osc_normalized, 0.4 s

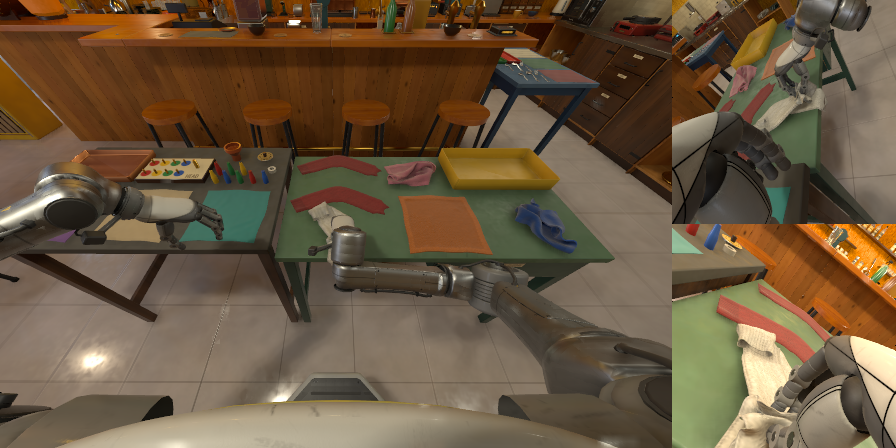R 564 -8 857, 18 0 -98, 98 4 18, 5, tips 17 42 133, 25 63 135, 6 63 135, -11 59 132. L 461 343 1000, 0 0 -100, -50 87 0, 69, tips 12 -8 134, 25 -94 135, 7 -93 135, -11 -94 131. Base. Head 0 50. Camera 131 2 1456, 64 0 -77, 0 -100 0

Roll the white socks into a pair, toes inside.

[-0.079, 0.011, 0.014, 0.013, -0.100, 0.001, 1.00, 0.000, 0.000, 0.000, 0.000, 0.000, 0.000, 0.000, 0.000, 0.000, 0.000, 0.000, 0.000, 0.000, 0.000, 0.000, 0.000, 0.000, 0.000, -0.34, 0.000, 0.000, 0.000, 0.000, 0.000, 0.000, 0.000, 0.000, 0.000, 0.000, 0.000, 0.000, 0.000, 0.000, 0.000, 0.000, 0.000]
